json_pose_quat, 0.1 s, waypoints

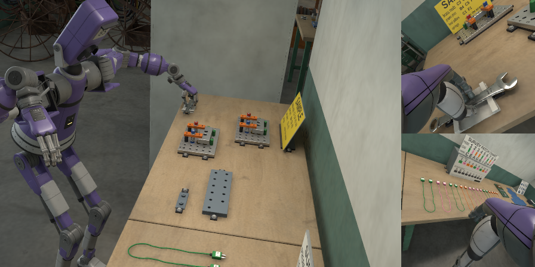R 375 -406 318, 0 0 -100, 92 -38 0, 96, tips 15 -12 123, 21 106 124, 4 106 125, -13 107 122. L 250 689 24, 0 0 -100, -93 -36 0, 14, tips 15 -32 125, 24 -61 125, 6 -61 125, -11 -43 55. Base. Camera 1193 -1091 954, -38 79 -48, 88 47 7
{"right": {"position": [0.375, -0.406, 0.318], "rotation": [0.001, -0.831, -0.556, -0.002], "gripper": 0.096, "thumb": [0.015, -0.012, 0.123], "index": [0.021, 0.106, 0.124], "middle": [0.004, 0.106, 0.125], "ring": [-0.013, 0.107, 0.122]}, "left": {"position": [0.250, 0.689, 0.024], "rotation": [0.003, 0.823, -0.568, 0.000], "gripper": 0.014, "thumb": [0.015, -0.032, 0.125], "index": [0.024, -0.061, 0.125], "middle": [0.006, -0.061, 0.125], "ring": [-0.011, -0.043, 0.055]}, "base": [0.000, 0.000, 0.000]}

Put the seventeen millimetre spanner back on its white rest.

{"right": {"position": [0.375, -0.406, 0.319]}, "left": {"position": [0.250, 0.689, 0.025], "thumb": [0.015, -0.032, 0.124], "index": [0.025, -0.062, 0.125], "middle": [0.006, -0.063, 0.125]}}
